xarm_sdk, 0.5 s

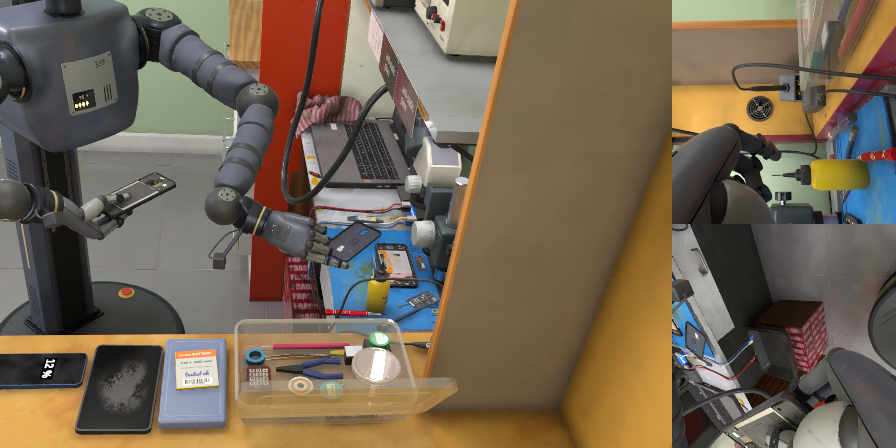R 394 -132 950, 8 99 15, 18 14 -97, 1, tips 15 37 125, 21 53 126, 4 53 126, -12 51 120, -28 49 109. L 722 83 884, 37 75 -54, -93 24 -29, 61, tips 15 4 125, 16 -102 125, 6 -41 80, -10 -41 62, -22 -40 55. Camera 1371 -853 1711, -47 69 -55, 78 61 10
right.set_servo_cartesian([394.5, -132.3, 950.2, -81.0, -9.9, -5.9])
right.set_gripper_position(9)
right.move_thumb(14.9, 37.0, 124.6)
right.move_index(21.1, 53.4, 126.0)
right.move_middle(4.4, 52.7, 126.0)
right.move_ring(-12.0, 50.9, 120.3)
right.move_little(-28.4, 49.3, 108.9)
left.set_servo_cartesian([721.6, 82.8, 884.3, -151.9, 52.0, -81.8])
left.set_gripper_position(538)
left.move_thumb(15.1, 4.4, 125.1)
left.move_index(16.0, -102.0, 124.8)
left.move_middle(5.7, -40.8, 79.8)
left.move_ring(-10.3, -40.9, 61.6)
left.move_little(-21.7, -40.1, 55.1)

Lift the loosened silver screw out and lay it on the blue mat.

right.set_servo_cartesian([394.4, -132.1, 950.6, -80.9, -9.9, -6.0])
right.set_gripper_position(0)
right.move_thumb(18.7, 67.1, 110.6)
right.move_index(18.4, 28.7, 113.1)
right.move_middle(4.9, 44.6, 122.0)
right.move_ring(-12.1, 48.2, 119.1)
right.move_little(-24.8, 46.9, 108.1)
left.set_servo_cartesian([721.5, 82.8, 884.4, -151.9, 52.0, -81.8])
left.set_gripper_position(633)
left.move_thumb(15.3, 11.5, 123.2)
left.move_index(15.1, -105.6, 124.3)
left.move_middle(5.9, -43.9, 74.4)
left.move_ring(-10.3, -40.7, 66.2)
left.move_little(-20.8, -39.3, 59.1)
